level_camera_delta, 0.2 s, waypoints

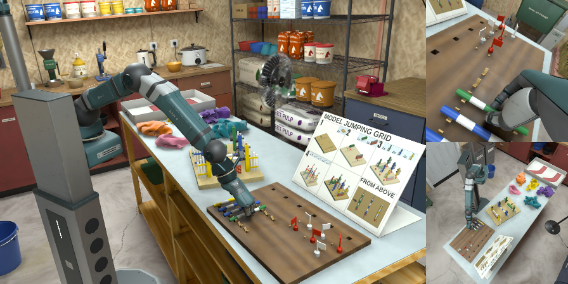R 67 650 979, 13 93 35, 47 25 -85, 0, tips 15 36 125, 16 58 125, 7 43 69. Base. Camera 684, -3 37 93, 100 7 0

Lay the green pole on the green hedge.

R500494500500500500499t501506498i501496499m500500499 B500500500
